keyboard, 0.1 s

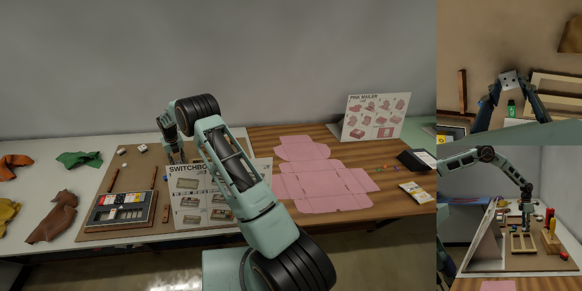R -224 723 560, 0 100 0, 88 0 47, 43. Base. Camera 780, 0 73 69, 100 0 0

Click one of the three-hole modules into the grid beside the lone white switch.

> a1 r10 s2 q1 x9
